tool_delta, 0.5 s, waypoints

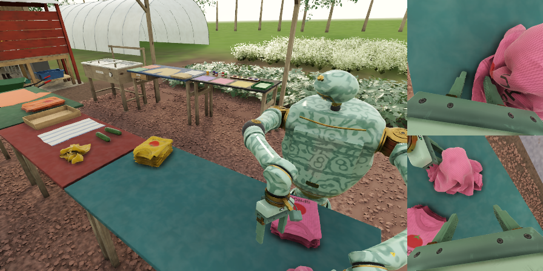R 198 588 437, -5 98 -17, -87 -13 -47, 80. L 353 769 294, -32 94 -14, -55 -6 83, 40. Base. Camera 786, -1 48 88, 100 2 0

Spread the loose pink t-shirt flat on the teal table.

R500500500 L498504503500499501486 B500500500
